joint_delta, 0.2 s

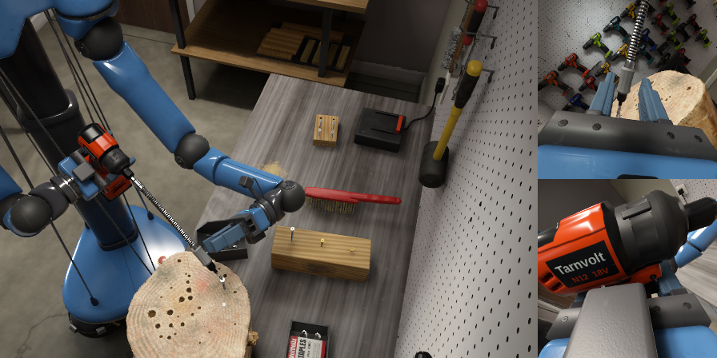R joints -25 26 114 90 -90 -6, 371 169 412, -42 91 0, 76 35 -55, 65. L joints 30 37 68 101 -102 56, 627 287 306, 26 -96 12, -58 -26 -77, 36. Torso joints 738. Base. Camera 1134 203 1214, -55 24 -80, 42 91 -2

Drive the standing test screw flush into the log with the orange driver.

R501503505498497504498 L480499499518501471500 B500500500
